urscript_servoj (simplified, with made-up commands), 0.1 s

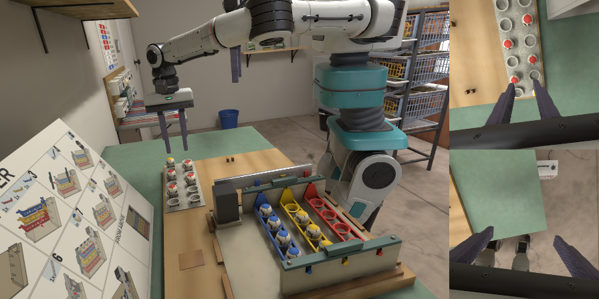R joints 95 28 -79 101 -83 102 -106, 430 -95 247, 0 0 -100, 0 -100 0, 128. L joints 94 36 -107 64 -80 79 -43, 581 293 106, -1 0 -100, 94 35 -1, 39. Torso joints 385. Base. Camera 323 987 396, 15 -91 -39, -99 -13 -7
right: servoj([1.6601, 0.4928, -1.3752, 1.7654, -1.4465, 1.7886, -1.8478])
right: rq_move(0)
left: servoj([1.6440, 0.6251, -1.8741, 1.1138, -1.3922, 1.3745, -0.7562])
left: rq_move(178)
set_torso([0.385])
set_base([0.000, 0.000, 0.0000])

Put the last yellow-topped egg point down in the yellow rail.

right: servoj([1.6601, 0.4924, -1.3747, 1.7656, -1.4454, 1.7886, -1.8469])
left: servoj([1.5922, 0.4854, -1.8558, 0.9074, -1.3828, 1.3671, -0.8187])
set_base([0.000, 0.000, -0.0001])
